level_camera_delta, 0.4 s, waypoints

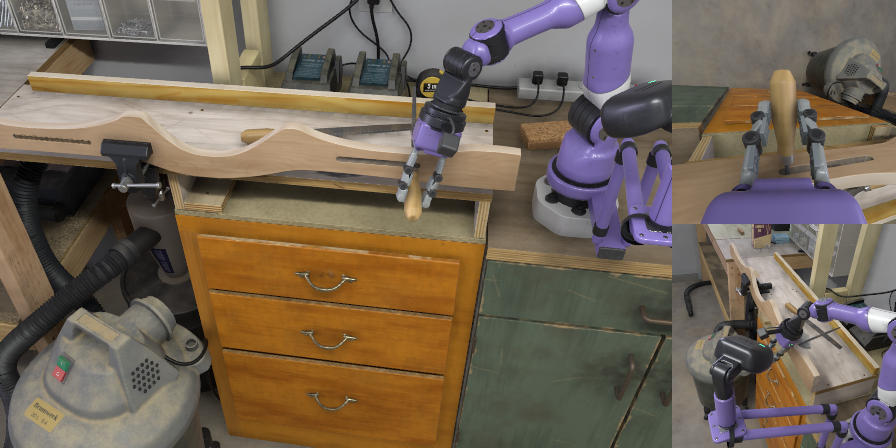R 105 664 806, -30 91 -29, -95 -31 4, 26. Camera 734, -2 67 75, 100 3 0

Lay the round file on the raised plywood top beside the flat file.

R473479351478505501474
